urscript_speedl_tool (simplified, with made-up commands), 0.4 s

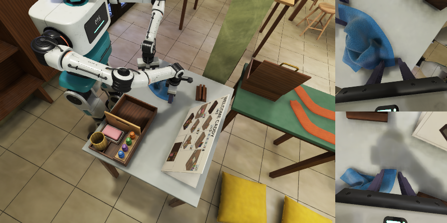R 114 919 651, 0 100 4, -20 4 -98, 50. L -34 920 802, 3 100 1, -98 3 -20, 50. Base. Camera 935, 9 86 51, 99 -10 0

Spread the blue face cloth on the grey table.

right: speedl(in_tool([-0.002, 0.001, 0.003, 0.00, 0.02, -0.01]), a=5)
right: rq_move(236)
left: speedl(in_tool([0.000, 0.000, 0.000, 0.02, 0.00, 0.00]), a=5)
left: rq_move(236)
set_base([0.000, 0.000, 0.000])
